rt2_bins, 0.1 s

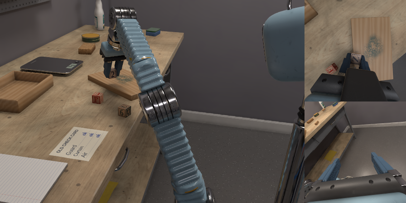R 342 -263 961, 68 49 -54, 49 -86 -16, 94. L 348 556 976, 30 27 -91, 67 -74 0, 29. Camera -676 207 1366, 89 17 -42, 21 -98 4

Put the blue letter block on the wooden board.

0 128 128 128 128 128 128 0 137 125 126 128 128 128 209
